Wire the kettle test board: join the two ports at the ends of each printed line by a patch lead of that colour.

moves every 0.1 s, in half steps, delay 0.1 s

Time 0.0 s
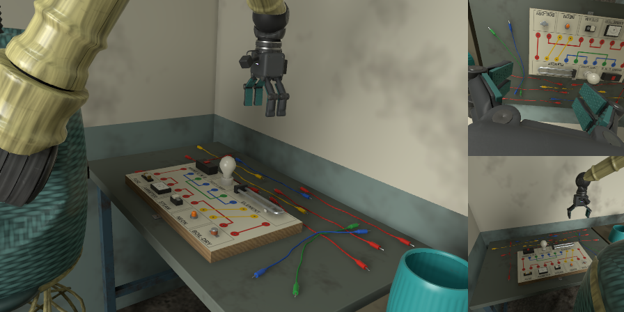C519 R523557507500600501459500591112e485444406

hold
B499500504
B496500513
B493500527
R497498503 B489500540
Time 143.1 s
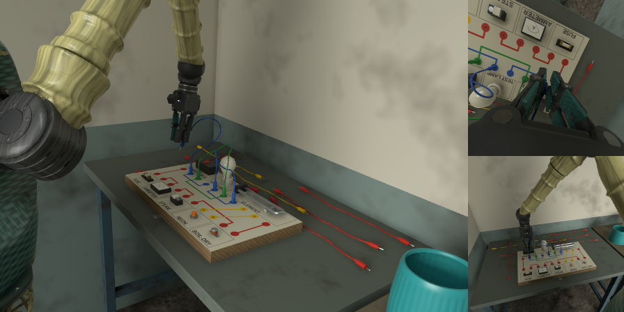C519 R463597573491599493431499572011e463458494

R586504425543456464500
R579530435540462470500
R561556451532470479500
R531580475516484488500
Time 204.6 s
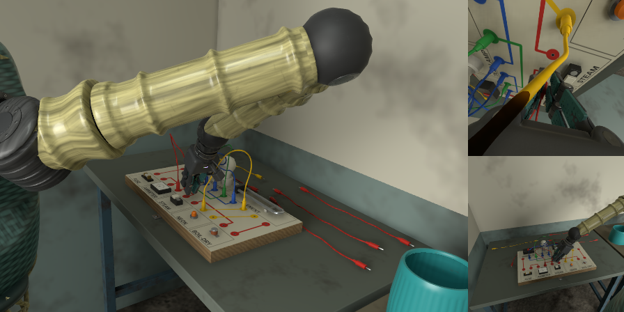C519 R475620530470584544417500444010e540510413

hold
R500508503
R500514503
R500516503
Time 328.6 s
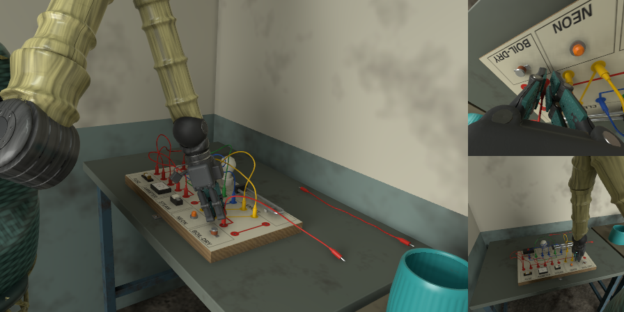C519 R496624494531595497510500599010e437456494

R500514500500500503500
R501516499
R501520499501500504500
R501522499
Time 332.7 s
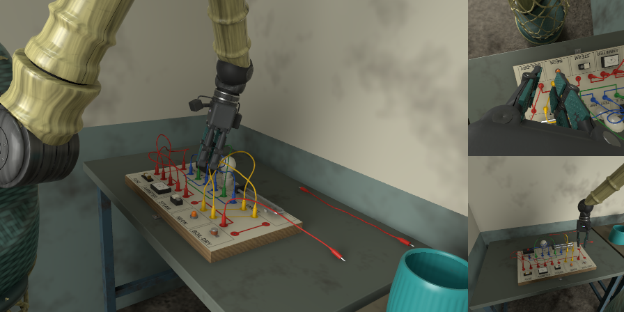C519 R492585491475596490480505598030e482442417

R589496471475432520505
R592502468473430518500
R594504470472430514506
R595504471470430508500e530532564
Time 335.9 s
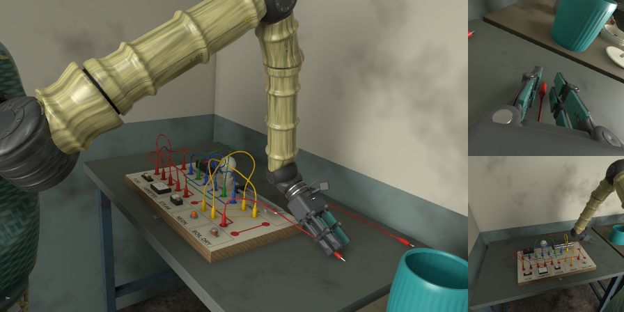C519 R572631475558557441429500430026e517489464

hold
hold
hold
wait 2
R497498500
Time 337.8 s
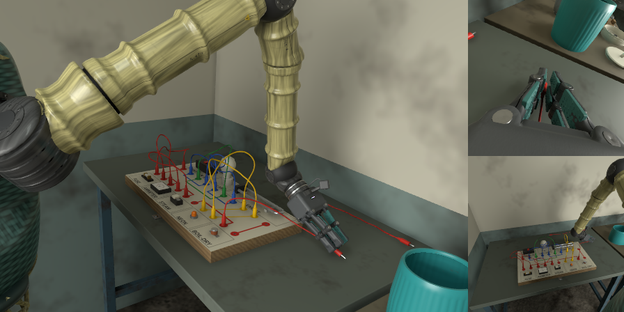C519 R572629475558557442429500429010e517488463

R471408507504486523500e471414416
R458396510505482533500e437394433
R451396511505478541500e404384459
R445394517503478543500e416398439
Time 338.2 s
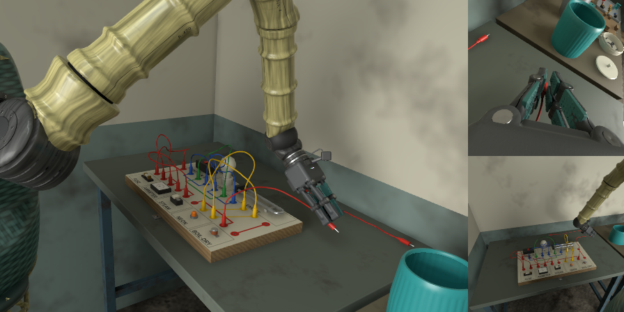C519 R565609476552569451439490421010e509470449

R438396518503478543500
R434406516505476541500
R428414519508472541500e495472362
R415422528508468539500e501488370
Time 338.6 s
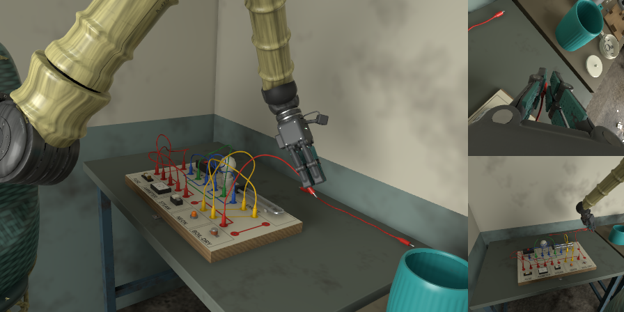C519 R552588480537585462460478411010e497453430

R411432529508468536500e508502389
R429456520506476527500
R454476514505484517500
R465488512504488513500e485488492
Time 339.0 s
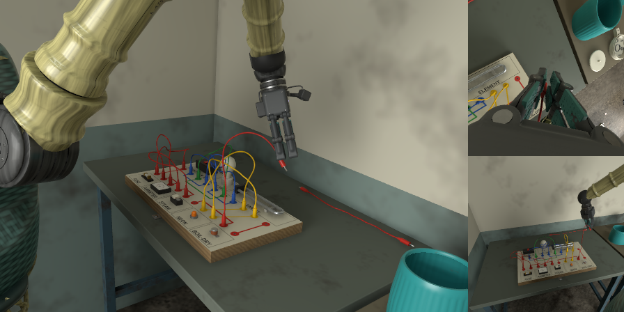C519 R536576485525593474484477404010e496452407

R467488511504488513500e436454533
R467486511504488510500e405438559
R465484512504488510500e403444560
R460482515505484512500e403450557
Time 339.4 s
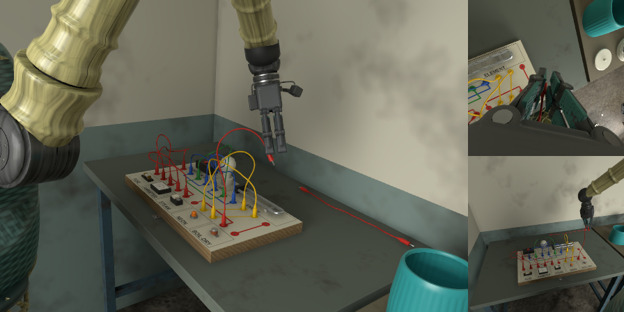C519 R529573487519596478494479402010e485444412

R442480522506476519500e387450563
R423476531506468524500e377456570
R407476543506458527500e399470555
R399480553504448531500e442486531
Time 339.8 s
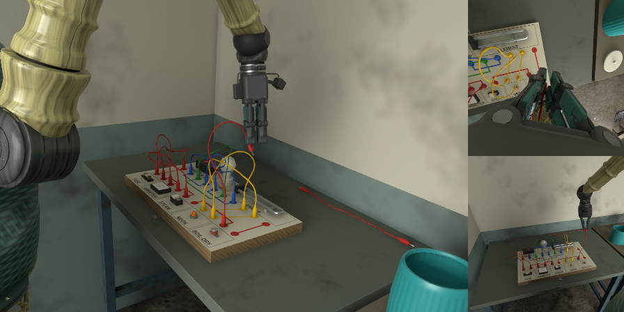C519 R516569493510598485516483403010e462434426

R402492558501442531500e497500511
R406502566498438531500e544514504
R408512574496434528500e573526515
R413524580494432524500e614546519
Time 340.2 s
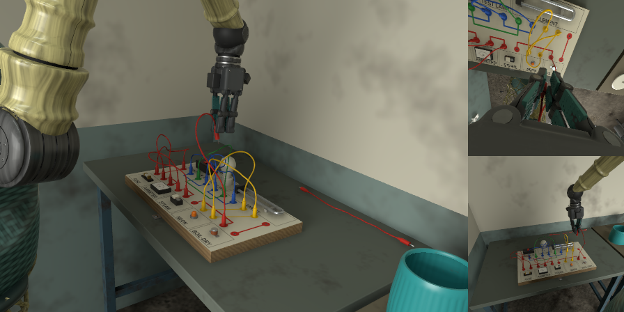C519 R495568506495599485559491420010e457433431

R426544577493436519500e657574528
R445566571492442518500e650588554
R468588561494456514500e616588579
R480602550494468511500e576580591
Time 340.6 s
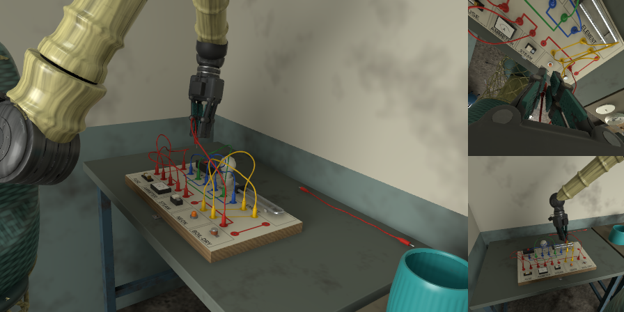C519 R481579522491597476589497454010e482446440

R492608539495478507500e575586581
R504614531496482504500e568588576
R510610520497488503500e547574571
R506600513499492501500
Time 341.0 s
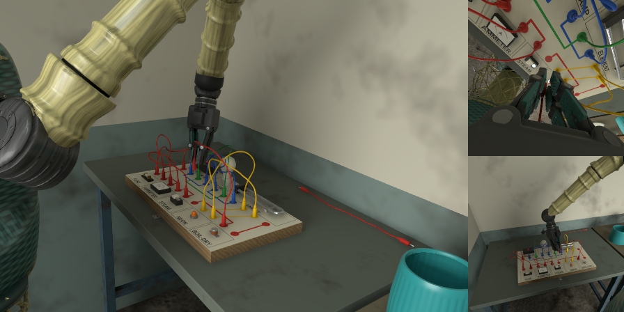C519 R480602530490595470595500469010e498464458

R500578503500494500500
R498560491
R499536490
R499514496
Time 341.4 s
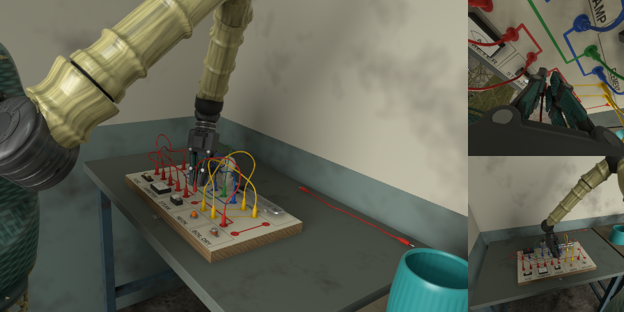C519 R480618530491595469596500472010e502473469

hold
hold
hold
hold
R500508500
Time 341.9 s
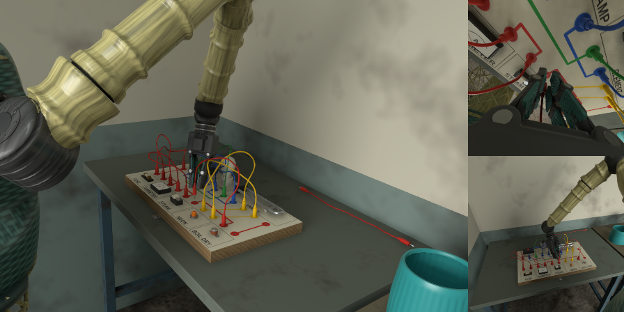C519 R480619530491595469596500472010e502474470

R499514501
R499518501
R499514501
R500514500
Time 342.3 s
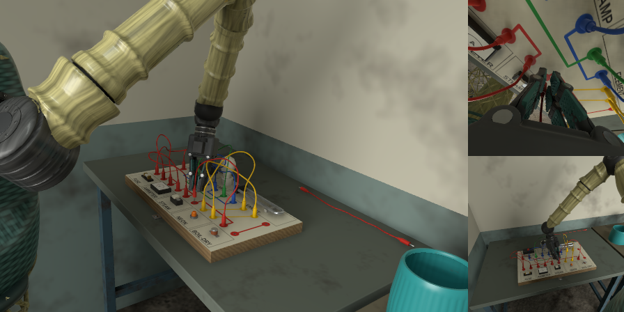C519 R480621530491595469596500472010e502476471

R500512500
R500508500
hold
hold
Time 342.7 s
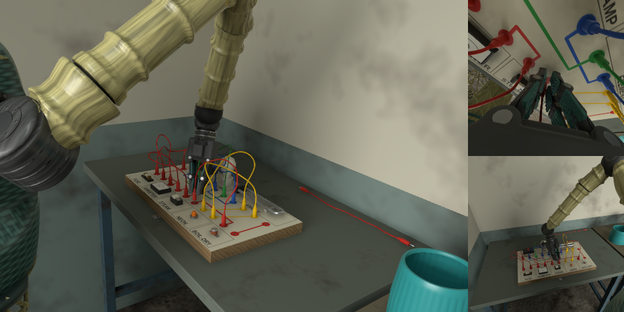C519 R480623530491594469596500472010e502477473

R500508500
R500514500503500500500
R499516499504500499500
R499516499
R499520499504500499500
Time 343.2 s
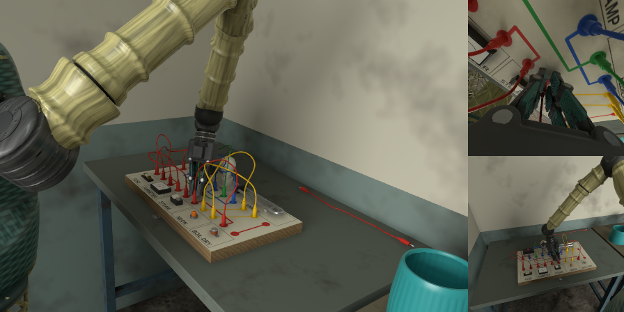C519 R480624530491595469596500472010e503478473

R499524499
R500522497
R499516499
R500510500
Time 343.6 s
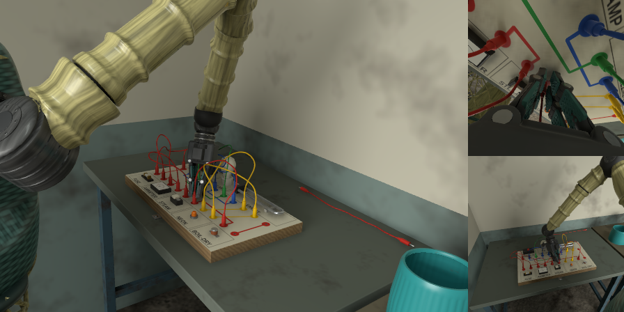C519 R480626530491595470596500472010e503478474

R500506500500500500500
R500502500
R500498500500500500513
hold
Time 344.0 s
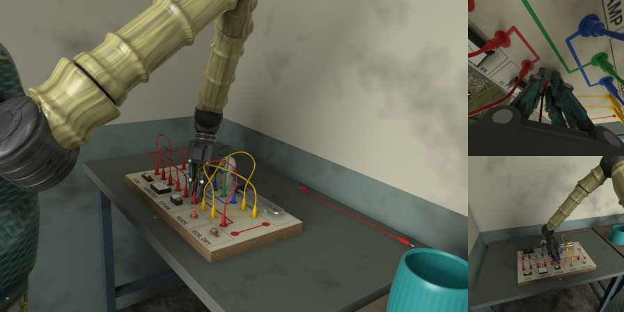C519 R480626530491595469596500472010e503478474

hold
hold
hold
hold
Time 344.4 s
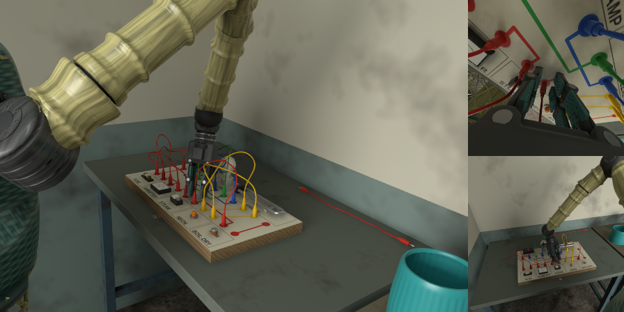C519 R480625530491595469596500472024e503478474

R502480509506500497500
R505456517513500496500
R504434523520500495500
R506426527523500493500
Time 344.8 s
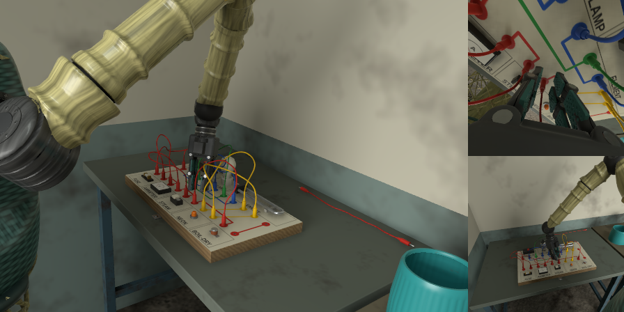C519 R481619532493597475596500472024e502475470

R508420533525500491500
R508418533526500490500
R508426527523500490500
R507442520516500491500
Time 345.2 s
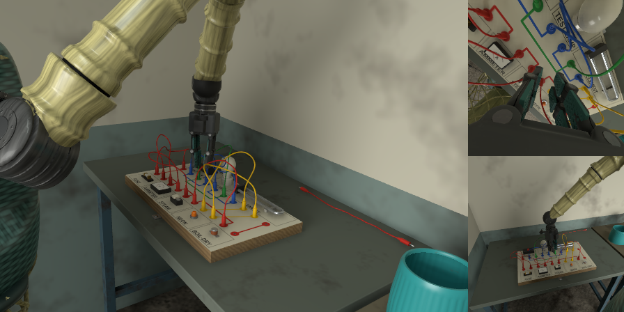C519 R483602539499600494596499472024e498463458

R504468513509500495500
R501490507
hold
hold
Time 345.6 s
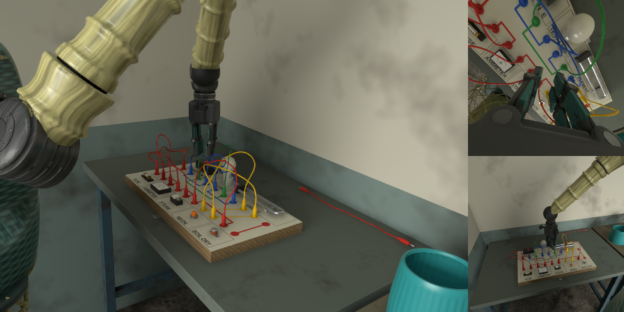C519 R484596541503600499596497472024e495458453

hold
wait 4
R503488503504502496500
R507474507507502493500e474476489
R508462512510502491500
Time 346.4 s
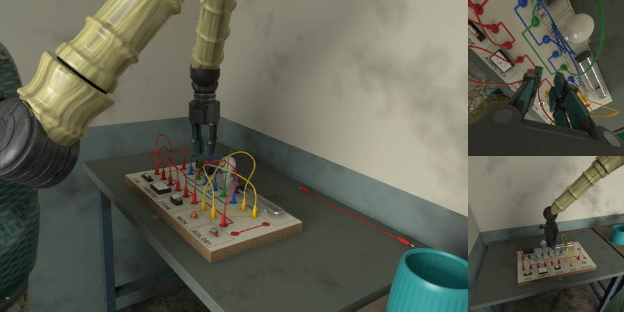C519 R484596542503600500596497472024e494458453

R509462510510502491500
R507478507
R503492503
hold
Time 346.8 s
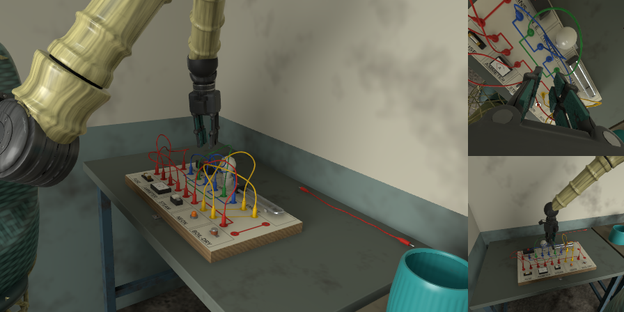C519 R486589543509599507595493470024e488453450

hold
R520478498508508491500
R546458494512518481500
R570448485514526471500
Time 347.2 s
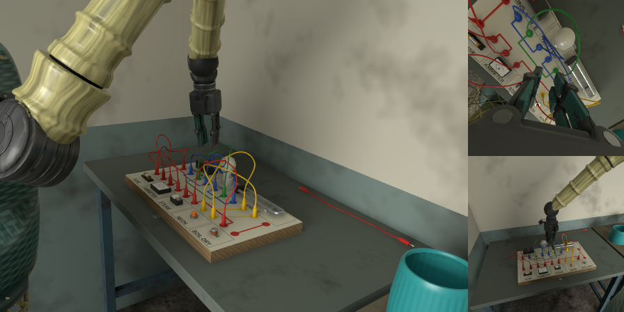C519 R488588544511599508594492468024e486451449

R585452478513532467503
R601464472509538465500
R609476466506540462500
R612488464504540462500
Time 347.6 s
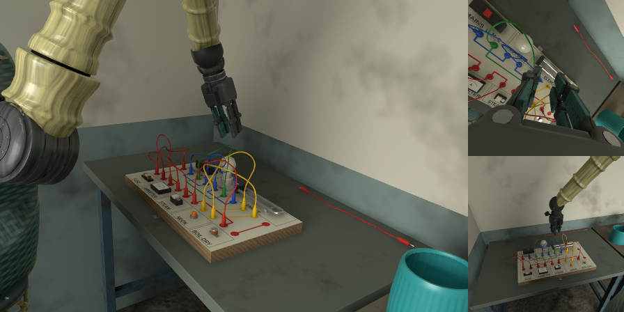C519 R505578539535593512581476447027e466440449

R608494462501540465505
R610498461499540466500
R611502459499538469503
R611502459502538472500
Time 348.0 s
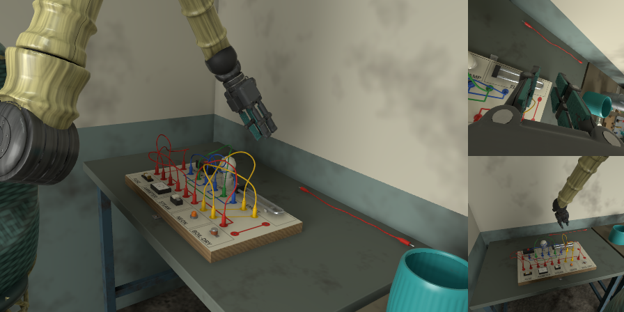C519 R529576531558581499554460426032e446441467

R610504461503538473503
R610504461504538475500
R610506461508538476503
R610504461511538477500
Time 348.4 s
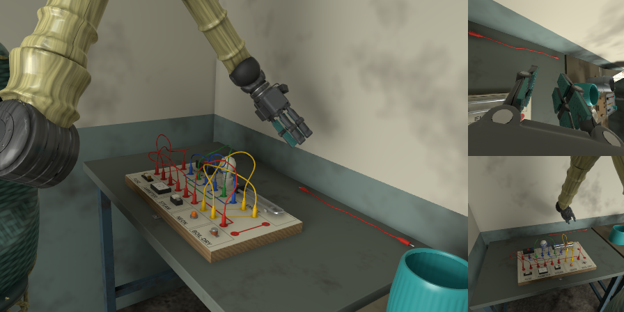C519 R552577522570570483524455414038e443451485

R610504461516538475503
R608508459517538474500
R608510459517540471500
R607516461516540470500
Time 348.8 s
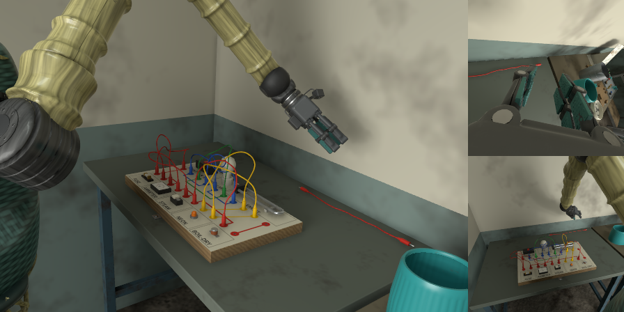C519 R576578514574560469492464407044e450463498

R604524463517540468504
R601538463516540467500
R593554465513538467500
R581574470510534469500
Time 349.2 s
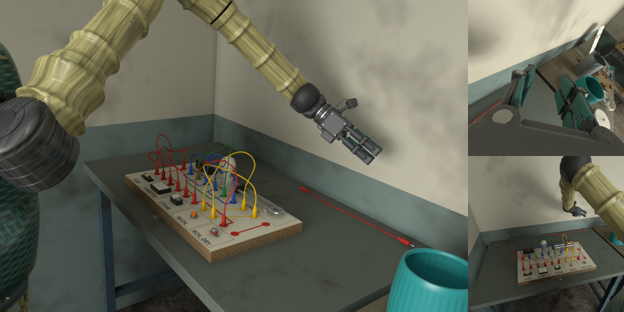C519 R598582506574549454458481411048e462482510

R569588473507528472500
R557598476504524478500
R546604480502520482500
R539604484499518487500
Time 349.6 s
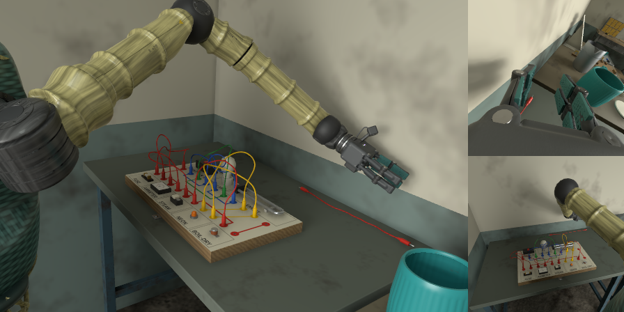C519 R614600500570538440437496423048e476508519

R535596485496514490500
R526580487496512493500
R518560490496508496500
R509530495499504499500
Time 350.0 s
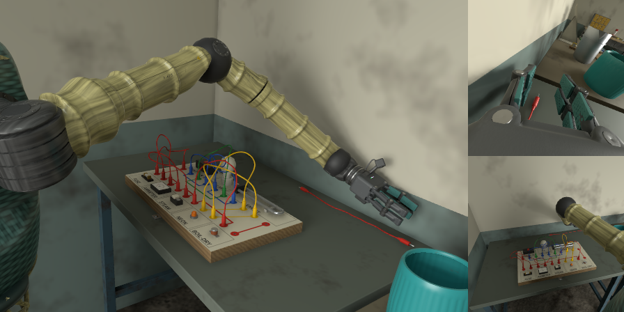C519 R621620497565532432428500431048e487531520

hold
hold
hold
hold
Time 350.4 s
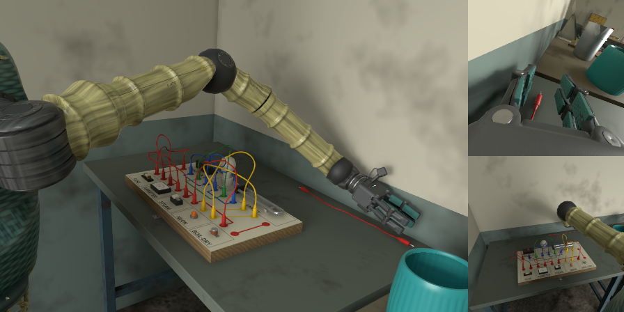C519 R623624496564531430426500432048e490536519

R498522504500500500480
R494542508499502499477
R495550507
R498542504
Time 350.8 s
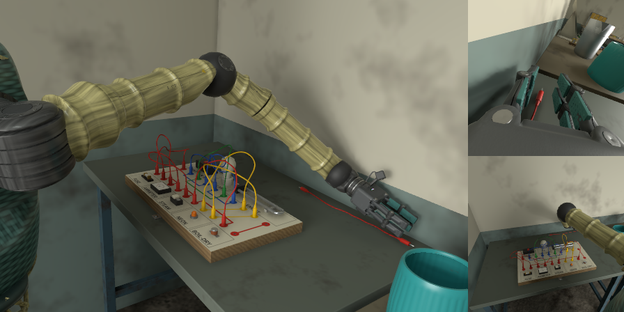C519 R622628497564531430426500433028e490539519

R499522499
hold
R499504499501500501500
hold
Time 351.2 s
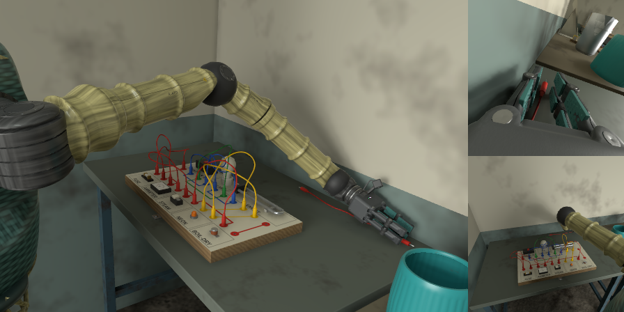C519 R622633498564530429426500433026e491544520

hold
R499500499
R499498499
R500500497
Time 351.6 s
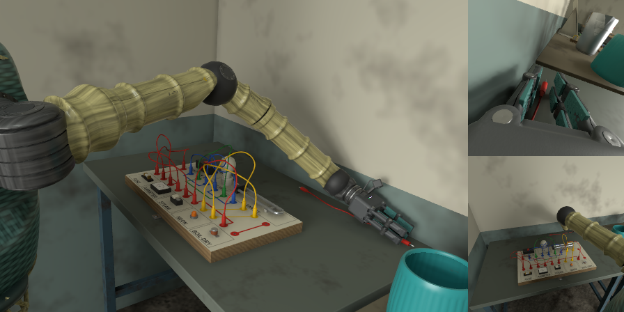C519 R622633498564531430426500433025e491544520

R500502497
R500506497
R500510497
hold
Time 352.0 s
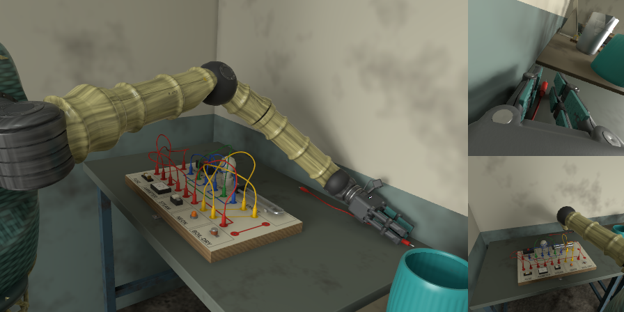C519 R622633498564531430426500433025e491544519

hold
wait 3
R502504496
R502498496
R502496496
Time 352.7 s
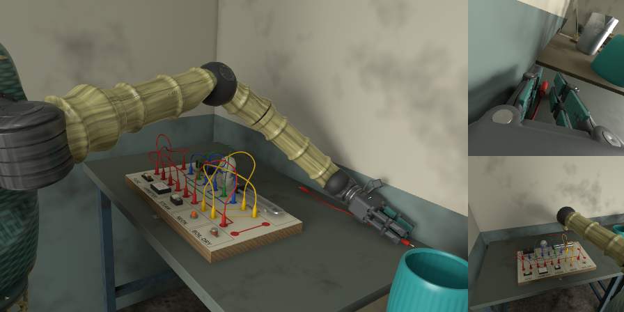C519 R622633498564530430426500433025e491544520

R503496495
R500500497
R500508500
hold
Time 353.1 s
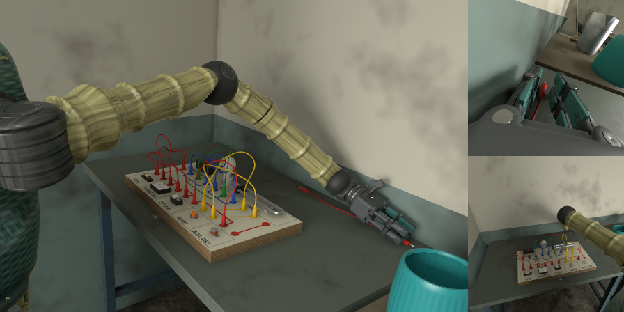C519 R623633497564531430426500433025e491543519

R500508500500500500475
hold
hold
hold
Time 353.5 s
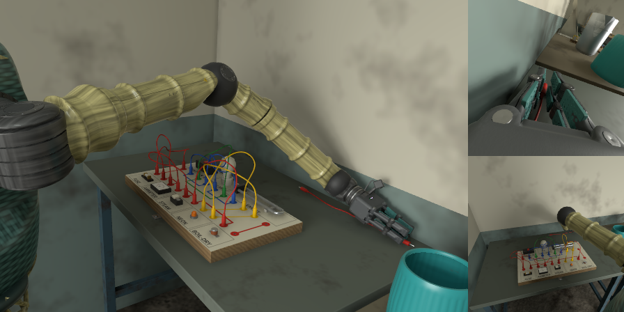C519 R623634497564530429426500433011e491544519

R499504499
R499484499
R497458497503502503500
R491426492505508506500
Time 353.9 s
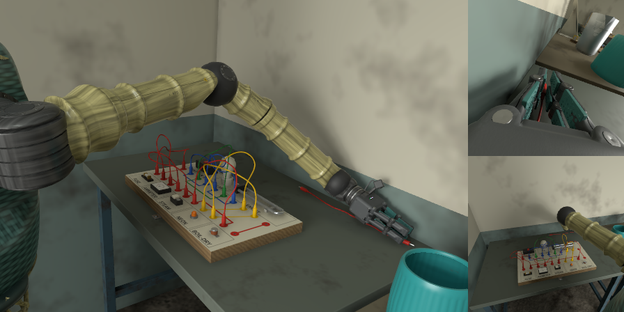C519 R623633497564530430426500433010e491543519

R484406485511516509500
R478396479516522512500
R476394473520528514500
R473390473522530515500
